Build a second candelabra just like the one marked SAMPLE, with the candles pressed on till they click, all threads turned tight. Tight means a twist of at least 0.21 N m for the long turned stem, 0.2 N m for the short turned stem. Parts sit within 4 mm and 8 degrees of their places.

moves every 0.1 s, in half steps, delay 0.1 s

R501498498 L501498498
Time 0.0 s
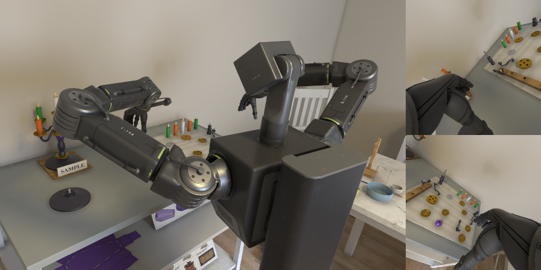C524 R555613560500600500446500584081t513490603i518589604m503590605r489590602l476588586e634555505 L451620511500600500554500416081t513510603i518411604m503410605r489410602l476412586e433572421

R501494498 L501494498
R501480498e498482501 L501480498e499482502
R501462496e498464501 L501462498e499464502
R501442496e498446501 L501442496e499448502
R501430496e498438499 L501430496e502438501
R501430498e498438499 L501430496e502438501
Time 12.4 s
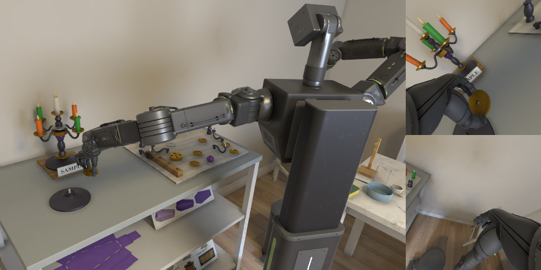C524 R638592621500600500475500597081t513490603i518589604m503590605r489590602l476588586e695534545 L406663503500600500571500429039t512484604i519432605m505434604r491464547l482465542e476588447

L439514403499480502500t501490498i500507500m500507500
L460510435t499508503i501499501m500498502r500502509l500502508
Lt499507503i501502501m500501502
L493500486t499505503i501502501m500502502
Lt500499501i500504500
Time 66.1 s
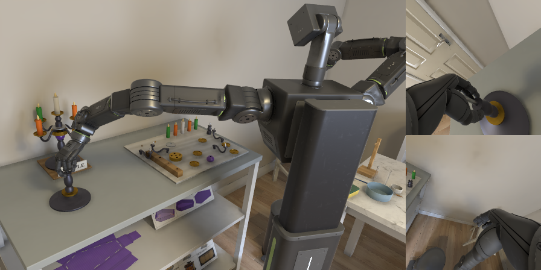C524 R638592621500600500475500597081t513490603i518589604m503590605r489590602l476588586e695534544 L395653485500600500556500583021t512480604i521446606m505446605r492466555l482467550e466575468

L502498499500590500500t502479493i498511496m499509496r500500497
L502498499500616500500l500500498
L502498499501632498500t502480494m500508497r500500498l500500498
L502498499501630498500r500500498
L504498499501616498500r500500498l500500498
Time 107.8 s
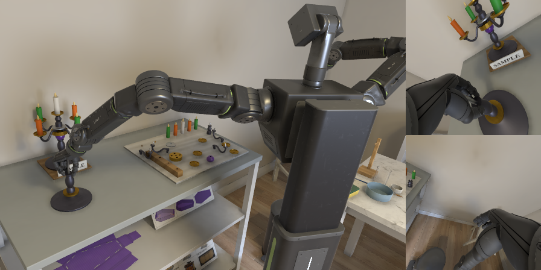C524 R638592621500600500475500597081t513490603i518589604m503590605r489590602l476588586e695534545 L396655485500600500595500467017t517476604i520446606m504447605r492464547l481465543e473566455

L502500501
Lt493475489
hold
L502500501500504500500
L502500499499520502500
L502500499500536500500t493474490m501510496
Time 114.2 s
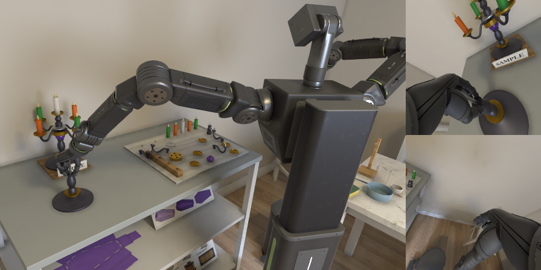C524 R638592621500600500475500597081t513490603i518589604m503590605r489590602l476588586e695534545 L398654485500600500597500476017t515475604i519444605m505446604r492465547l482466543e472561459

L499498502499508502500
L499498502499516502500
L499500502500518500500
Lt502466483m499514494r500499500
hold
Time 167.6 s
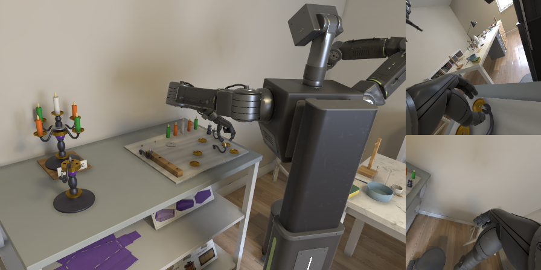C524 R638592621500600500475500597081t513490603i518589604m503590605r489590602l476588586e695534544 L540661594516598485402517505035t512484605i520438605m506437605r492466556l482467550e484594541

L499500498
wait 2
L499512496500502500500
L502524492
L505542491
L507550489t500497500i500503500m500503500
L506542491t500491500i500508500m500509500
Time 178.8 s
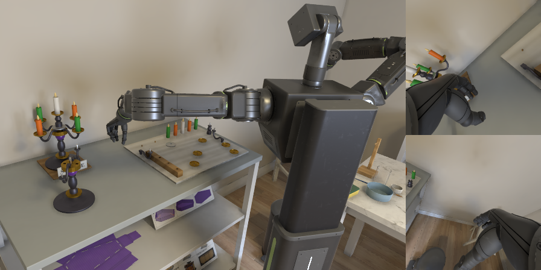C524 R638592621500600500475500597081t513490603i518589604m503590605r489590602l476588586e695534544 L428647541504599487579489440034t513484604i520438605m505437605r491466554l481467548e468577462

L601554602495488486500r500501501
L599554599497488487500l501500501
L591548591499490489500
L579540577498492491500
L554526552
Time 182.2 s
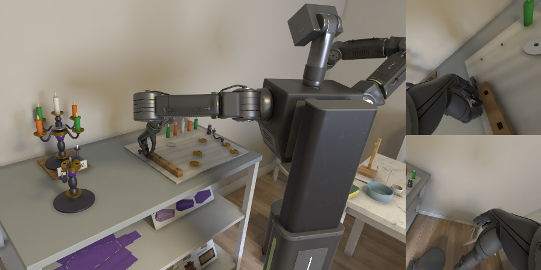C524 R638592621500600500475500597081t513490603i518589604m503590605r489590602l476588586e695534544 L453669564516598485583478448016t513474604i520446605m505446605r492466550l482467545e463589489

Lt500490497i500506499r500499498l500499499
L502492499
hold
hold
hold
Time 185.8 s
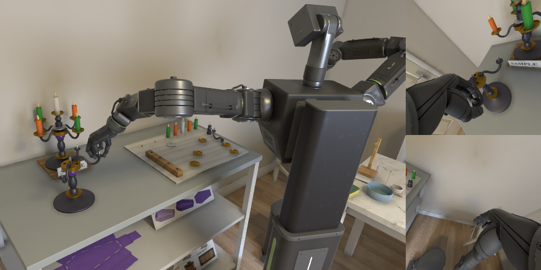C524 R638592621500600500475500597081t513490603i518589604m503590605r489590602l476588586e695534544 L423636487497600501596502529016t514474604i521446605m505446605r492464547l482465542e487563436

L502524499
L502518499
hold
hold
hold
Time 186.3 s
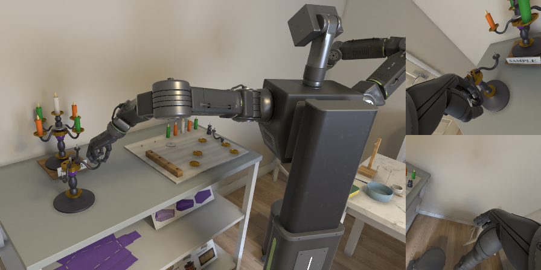C524 R638592621500600500475500597081t513490603i518589604m503590605r489590602l476588586e695534544 L423640487497600501596502529016t514474604i521446605m505446605r492464547l482465542e486564437

hold
hold
hold
hold
hold
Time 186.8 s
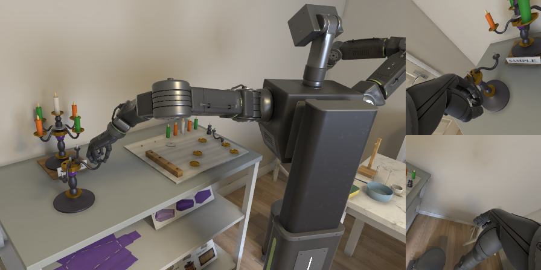C524 R638592621500600500475500597081t513490603i518589604m503590605r489590602l476588586e695534544 L423640487497600501596502529016t514474604i521446605m505446605r492464547l482465542e486564437

Lt500490497i498506498m500504498
L501500498t500495498i499503499m500502499
L500502500t500501500i501500500m500499500
L502500501i501499500
L502496499t500501500i500498500m500498500
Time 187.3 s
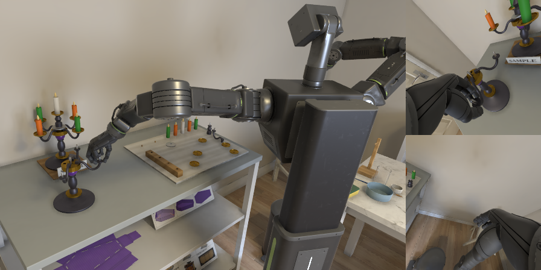C524 R638592621500600500475500597081t513490603i518589604m503590605r489590602l476588586e695534544 L423641487497600501596502529017t513475604i520446605m505446605r492464547l482465542e486565437

L502490499501500498500t500502500i500497500m500498500
L501482502t500503500i500497500m500496500
L500472523500504500500t500504500i500497500m500496500r500501503l500501501
L501464548499508502500i499498500l501502505
L514466585499514502500t499502500r500503504l500501503e473512524
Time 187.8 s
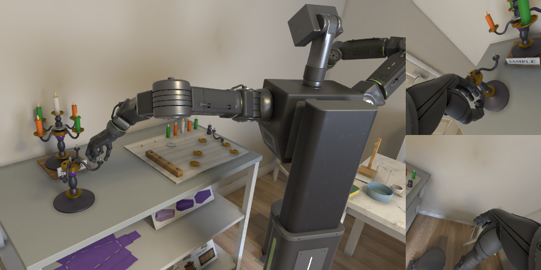C524 R638592621500600500475500597081t513490603i518589604m503590605r489590602l476588586e695534544 L423639488498600501596502529025t513479604i521442605m505442605r492464548l481465543e486564437

L528470611499520504500r500501505l501502503
L543478632501526504500l500501504e455512550
L552486636501530504500t500502500i500499500m500499500e452502562
L560492638501534504500r500500502e452496570
L564498638501538504500t500501500i500499500e453504572
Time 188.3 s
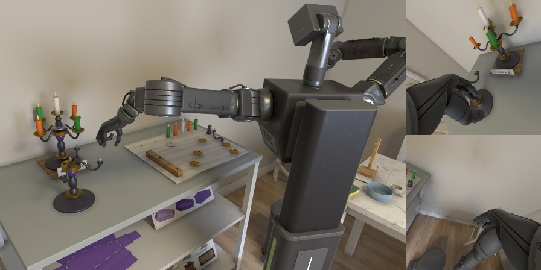C524 R638592621500600500475500597081t513490603i518589604m503590605r489590602l476588586e695534545 L427634506496600501598504518028t513481604i520441605m505440605r492466554l482468548e479566444

L567502636501540504500e453522572
L570506633501540502500
L572506631503542503500
L574508632503542503500
L577508631503540505500
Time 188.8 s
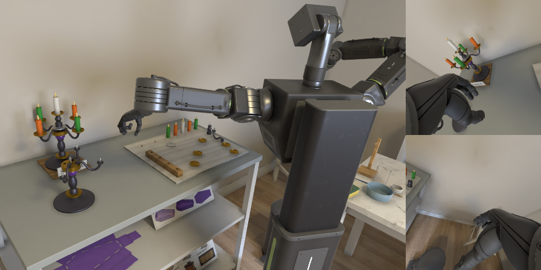C524 R638592621500600500475500597081t513490603i518589604m503590605r489590602l476588586e695534544 L440634536494600502599507490030t513482604i520440605m505439605r492466555l482468550e470570459

L576510626503538505500
L562508600503530505500
L545506572503522503500
L533504548504514501500
L526506536502510501500
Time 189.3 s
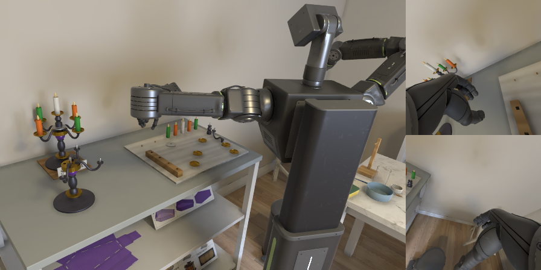C524 R638592621500600500475500597081t513490603i518589604m503590605r489590602l476588586e695534544 L452636557492600505594509468030t513482604i520440605m505439605r492466555l482468550e464580474

L524506533502510501500
L524504533502510501500e495516532
L526504536502510501500e494514536
Re498496501 L539506556501512502500e494496561
L557510582501518504500e494494592
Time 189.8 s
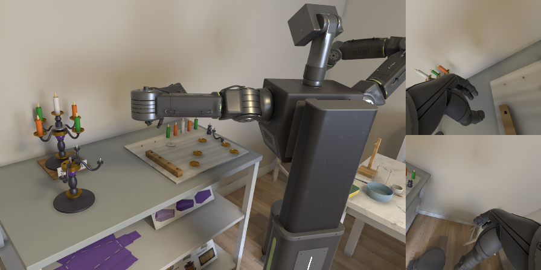C524 R638592621500600500475500597081t513490603i518589604m503590605r489590602l476588586e695534544 L458637566492599507591510461030t513482604i520440605m505439605r492466555l482468550e463584480

L575512607503522505500e498488622
L582512624502522507500
L587516621502518507500
L590520618503516505500e526494640
L593524614505512503500e539494641
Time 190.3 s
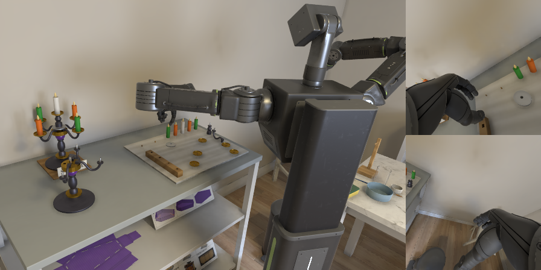C524 R638592621500600500475500597081t513490603i518589604m503590605r489590602l476588586e695534544 L471640585490599509586513450030t513482604i520440605m505439605r492466555l482468550e464584501

L596526613505510503500e550484644
Re499500502 L598528612505508503500e566476646
L601530608503508503500e583468647
L604530607503506503500e595464640
L605532601505506503500e604480630
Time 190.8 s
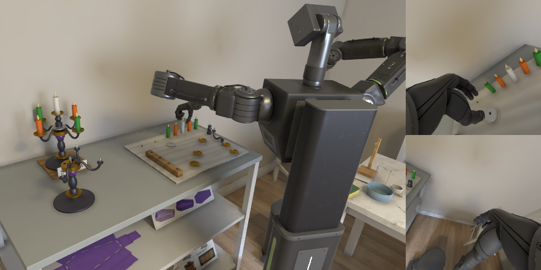C524 R638592621500600500475500597081t513490603i518589604m503590605r489590602l476588586e695534544 L489646607488599512582516445030t513482604i520440605m505439605r492466555l482468550e474580529

L606534597505506505500e609502617
L610538592505506503500
L616542585503506503500
L618546577503508503500
L613546564504510501500e606552562
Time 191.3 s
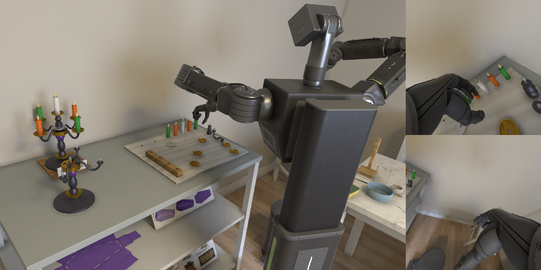C524 R638592621500600500475500597081t513490603i518589604m503590605r489590602l476588586e695534544 L510653627486598514579520442030t513482604i520440605m505439605r492466555l482468550e494581552

L602544551504510501500e595548546
L574532532e571530530
Le541518515
hold
hold
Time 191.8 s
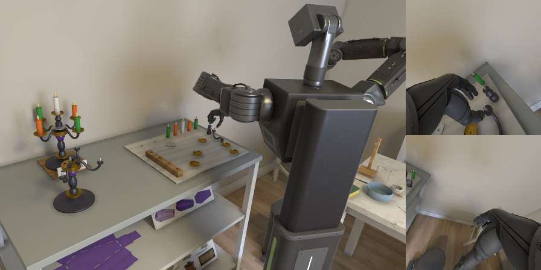C524 R638592621500600500475500597081t513490603i518589604m503590605r489590602l476588586e695534544 L528660637486598516576521438030t513482604i520440605m505439605r492466555l482468550e511588561

L499500498500502500500
hold
hold
L497512495
L495526495
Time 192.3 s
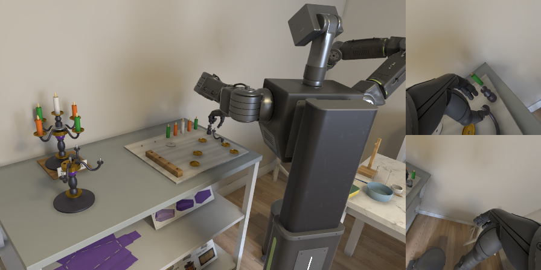C524 R638592621500600500475500597081t513490603i518589604m503590605r489590602l476588586e695534544 L529661638486598517575521438030t513482604i520440605m505439605r492466555l482468550e512588561

L492544498
L491550502t500497500i500503500m500503500
L493542502t500495500i500505500m500505500
L496526501501500498500t500495500i500505500m500505500
Lt500495500i500505500m500505500
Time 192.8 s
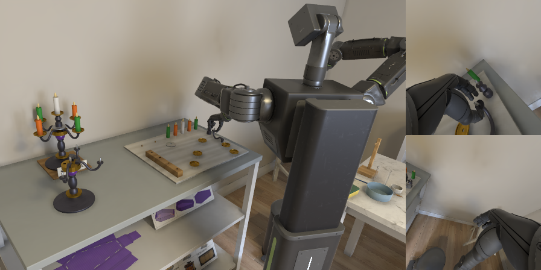C524 R638592621500600500475500597081t513490603i518589604m503590605r489590602l476588586e695534544 L528668638486598516575521438025t513480604i520442605m505442605r492466555l482468550e513594561

Lt500496500i500504500m500504500
Lt500496499m500502499
Lt500492498i499503499m500504498r500500498l501499498
L499500498t501489496i499504498m500505497
Lt501490497m500505498r500500497
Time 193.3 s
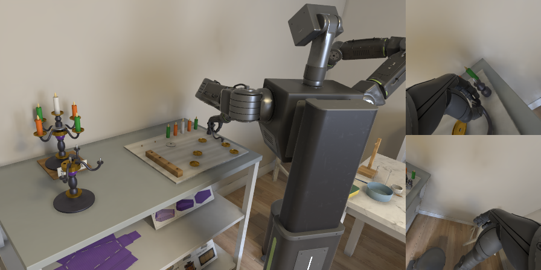C524 R638592621500600500475500597081t513490603i518589604m503590605r489590602l476588586e695534544 L528669638487598516575521438017t513476605i520447606m505445605r492466555l482468550e513595561

Lt501489497i499506498m500506498l500500498
Lr500500498
Lr500500498l500500498
Lt500489497r500500498l500500498
L499496498
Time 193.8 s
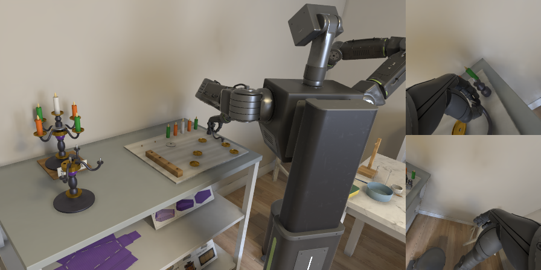C524 R638592621500600500475500597081t513490603i518589604m503590605r489590602l476588586e695534544 L528670638487598517575521438016t513475604i520447605m505446605r492466551l482467546e513595561

L499492498r500500498l500499498
L499488498
L499486498
L499488498i500505499r500499499l500499499
hold
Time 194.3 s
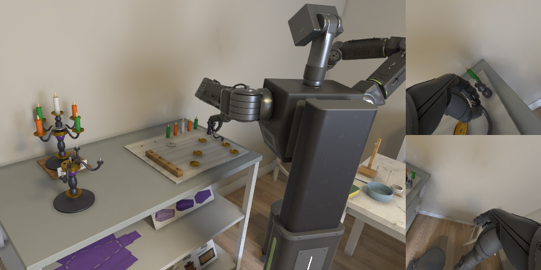C524 R638592621500600500475500597081t513490603i518589604m503590605r489590602l476588586e695534544 L528668638487598517575521438016t513475604i520447605m505446605r492467549l482466544e513594561

hold
hold
Lr499499499
hold
L497498495
L495498495
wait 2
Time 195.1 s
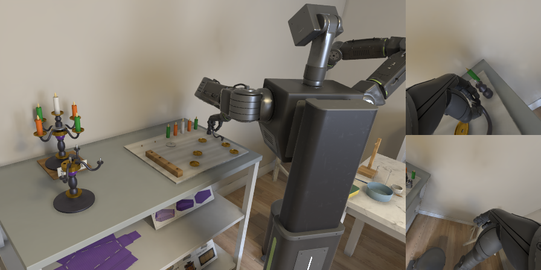C524 R638592621500600500475500597081t513490603i518589604m503590605r489590602l476588586e695534544 L527668638487598517575521438015t513475604i520448605m505446605r491465547l482465543e513593560

hold
hold
L499490498
L494480498
L471464509500498500500
L443452518500494500500e481472495
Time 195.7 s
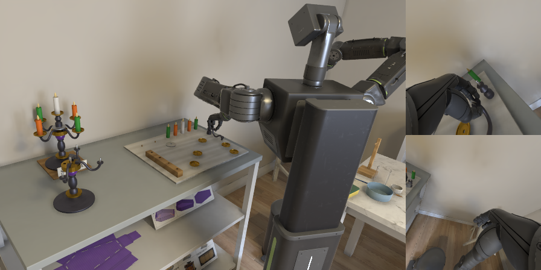C524 R638592621500600500475500597081t513490603i518589604m503590605r489590602l476588586e695534544 L527666638487598516575521438015t513475604i520448605m505446605r491465547l482465543e512593560

L411436523498492499500e468464489
L391428520499488498500e459462485
L375420510499488498500e448456480
L370420498499486498500
L368420483498486499500
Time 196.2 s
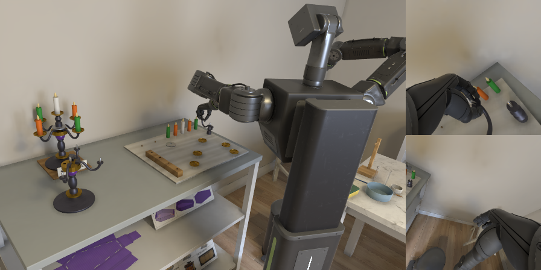C524 R638592621500600500475500597081t513490603i518589604m503590605r489590602l476588586e695534544 L509654642487598515579520442015t513475604i520448605m505446605r491465547l482465543e505586558

L367422470498484499500
L368424458498484499500
L371428448499484498500e430460444
L374432439499484498500e430460436
L376436431497484497500e435464435
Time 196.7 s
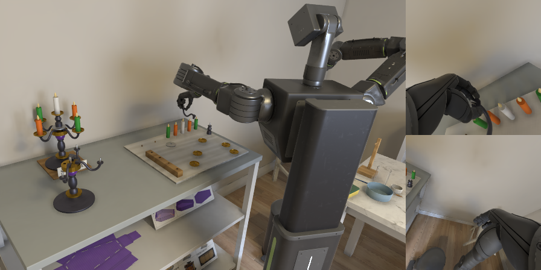C524 R638592621500600500475500597081t513490603i518589604m503590605r489590602l476588586e695534544 L486641637486598512585518450015t513475604i520448605m505446605r491465547l482465543e491578549

L378440421497484497500e436466429
L379442418497482497500t502489497r500499499
L383444412497482497500
L386446407497482497500
L389450404497482497500
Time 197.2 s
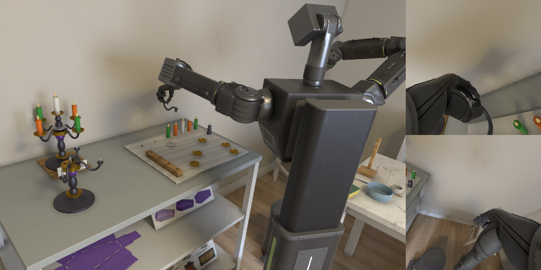C524 R638592621500600500475500597081t513490603i518589604m503590605r489590602l476588586e695534544 L460628621487599509590515460015t514475604i520448605m505446605r491464547l482465543e478571535

L391452398497482497500e457486416
L393456397497482497500e461490413
L394458393499482498500e465492414
L397462389499482498500
L398464385499480498500
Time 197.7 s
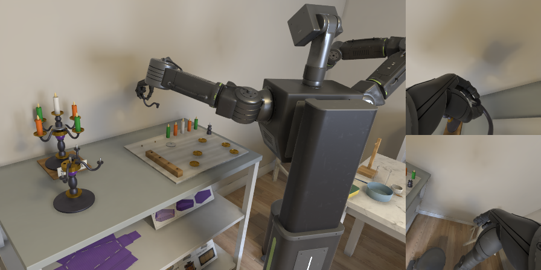C524 R638592621500600500475500597081t513490603i518589604m503590605r489590602l476588586e695534544 L438619601488599506595513471015t514475604i520448605m505446605r491464547l482465543e469569517

L401466384497480497500
L403468383497480497500
L406472379497482497500
L409474378499482498500
L410478374499482498500
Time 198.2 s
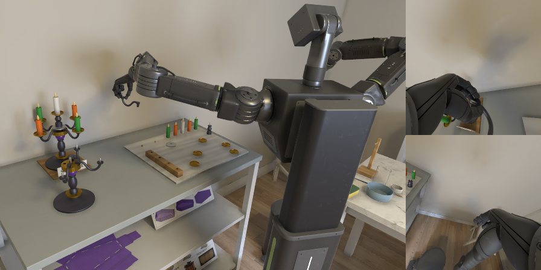C524 R638592621500600500475500597081t513490603i518589604m503590605r489590602l476588586e695534544 L419613579490599503598510483015t514475604i520448605m505446605r491464547l482465543e464571500

L412482373499480498500
L415484371499482498500
L417488370497482497500t500489497
L420492366497482497500
L423496365499482498500
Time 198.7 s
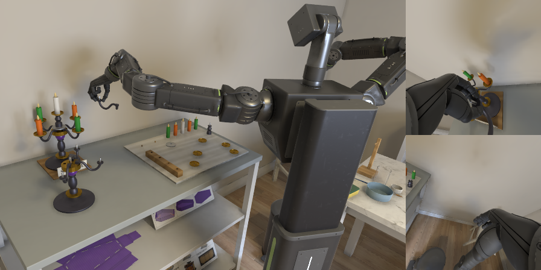C524 R638592621500600500475500597081t513490603i518589604m503590605r489590602l476588586e695534544 L403610557492600502599508494015t514475604i520448605m505446605r491464547l482465543e463576486

L427502364499482498500
L429506363499482498500
L434512360499482498500
L437516359499484498500
L441524358499484498500
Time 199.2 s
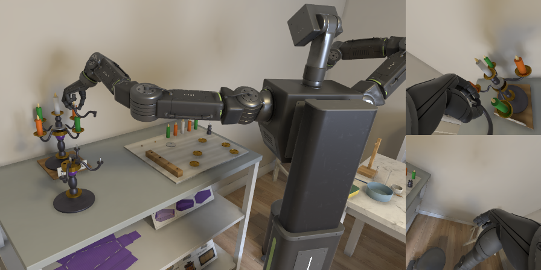C524 R638592621500600500475500597081t513490603i518589604m503590605r489590602l476588586e695534544 L387611528495600500600505507015t513475604i520448605m505446605r491464547l482465543e464581476

Re499500502 L447532359498484499500e509530465
L455542359498484499500
L463552361499486498500
L473566364499486498500
L481574371499488498500
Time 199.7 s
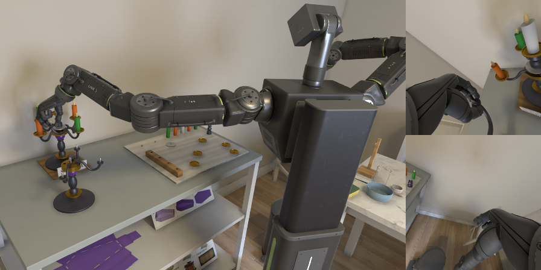C524 R638592621500600500475500597081t513490603i518589604m503590605r489590602l476588586e695534544 L376619501497600499599504517015t513475604i520448605m505446605r491464547l482465543e466586468

L491578388500488500500
L500572409500490500500
L504552439
hold
hold
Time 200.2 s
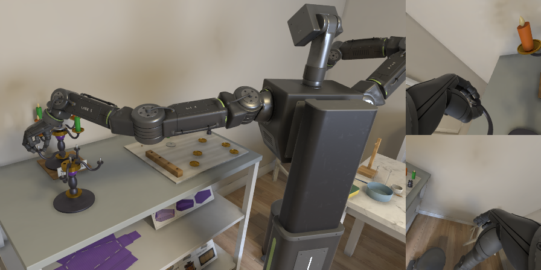C524 R638592621500600500475500597081t513490603i518589604m503590605r489590602l476588586e695534544 L374633482498600498597503523015t513475604i520448605m505446605r491464547l482465543e469592461

hold
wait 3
L504498499
L506496500
hold
hold
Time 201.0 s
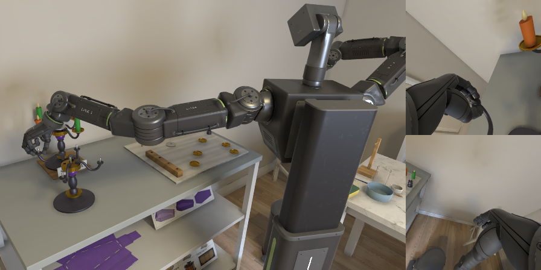C524 R638592621500600500475500597081t513490603i518589604m503590605r489590602l476588586e695534544 L375633482498600498597503524015t513475604i520448605m505446605r491464547l482465543e469592460

L504496499
hold
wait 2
L505508497500502500500e500510500
L507518496t499489497m500505499
L505524495
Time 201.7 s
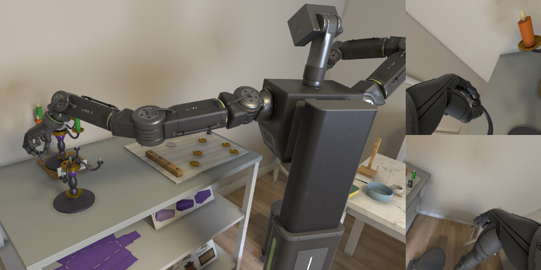C524 R638592621500600500475500597081t513490603i518589604m503590605r489590602l476588586e695534544 L375633482498600498597503524015t513475604i520448605m505446605r491464547l482465543e470593460

L505526495
L503524497
L502524499
L502518499502502501500
Lt502490497m500507497
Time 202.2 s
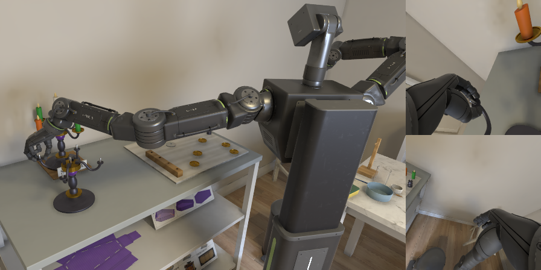C524 R638592621500600500475500597081t513490603i518589604m503590605r489590602l476588586e695534544 L376639481498600498597503523015t512474604i520447605m505445606r491464547l482465543e470594459

hold
L502498499500500500500
hold
Lt500489497m499508497
hold
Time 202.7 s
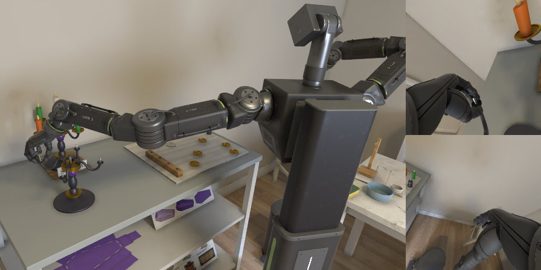C524 R638592621500600500475500597081t513490603i518589604m503590605r489590602l476588586e695534544 L375640481498600499597502522013t513474604i520451604m506445606r491464547l482465543e470595459

L504488499
L502478499
L502478499
hold
hold
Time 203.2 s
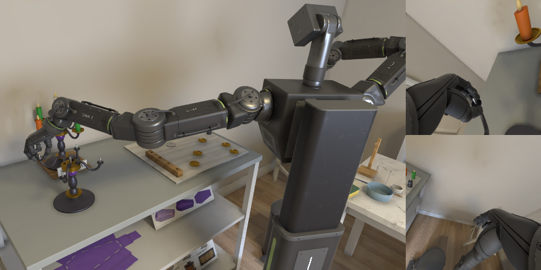C524 R638592621500600500475500597081t513490603i518589604m503590605r489590602l476588586e695534544 L375638481498600498597502522013t513473604i520451604m505445606r491464547l482465543e470594459

Li499501500m500509496
hold
hold
L505492497509502506500
L505488495515502512500
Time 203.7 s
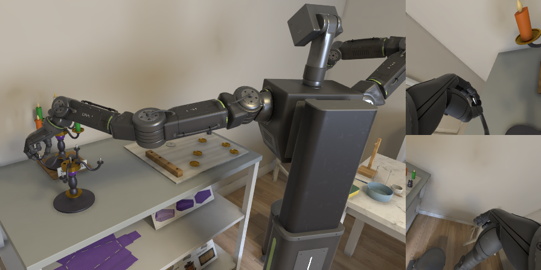C524 R638592621500600500475500597081t513490603i518589604m503590605r489590602l476588586e695534544 L375638481498600498597502522013t513473604i519450605m505445606r491464547l482465543e470594459

L506484493526504519500
L506482491531504525500
L506482491534504528500
L508482492536504528500e543552458
L508484492532504525500
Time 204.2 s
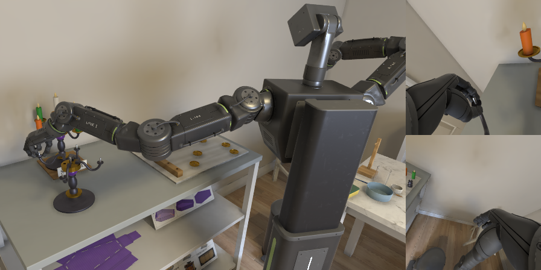C524 R638592621500600500475500597081t513490603i518589604m503590605r489590602l476588586e695534544 L376635481484597516597512521013t513473604i519450605m505445606r491464547l482465543e475600452

L510486492527504522500t498490497i500501500
L508490494519502515500
hold
hold
hold
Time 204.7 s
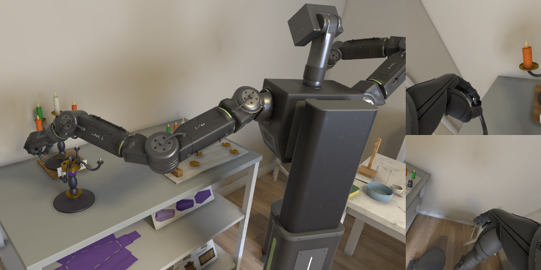C524 R638592621500600500475500597081t513490603i518589604m503590605r489590602l476588586e695534544 L376633481474592530595520522013t512473604i519451605m505445606r491464547l482465543e481607447

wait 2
L502502501504500501500t500491497i500499500
L502508501506498500500
L502514501508496500500
L500516500509496498500
L501520498506496500500
